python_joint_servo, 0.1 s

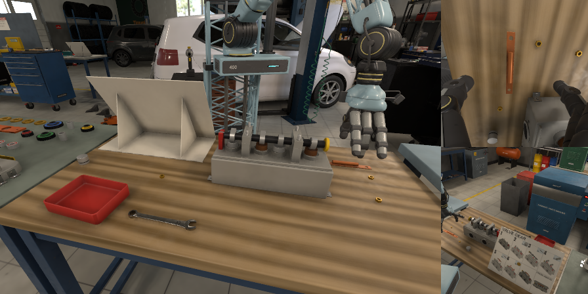R joints -21 43 -2 105 -5 28 48, 699 209 93, 9 -4 -100, 91 -39 10, 135, tips 0 -81 176, 30 124 157, 0 78 178, -30 125 157. Torso joints 578. Base. Camera 1221 -312 394, -87 16 -47, 18 98 0
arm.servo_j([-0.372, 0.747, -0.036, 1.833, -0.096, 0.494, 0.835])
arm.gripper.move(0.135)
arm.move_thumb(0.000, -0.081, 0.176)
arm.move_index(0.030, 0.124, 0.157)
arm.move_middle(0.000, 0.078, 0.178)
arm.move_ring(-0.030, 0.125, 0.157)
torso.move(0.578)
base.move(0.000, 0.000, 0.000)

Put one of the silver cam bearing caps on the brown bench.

arm.servo_j([-0.362, 0.703, -0.033, 1.835, -0.093, 0.539, 0.823])
arm.gripper.move(0.119)
arm.move_thumb(0.000, -0.073, 0.176)
arm.move_middle(0.000, 0.068, 0.178)
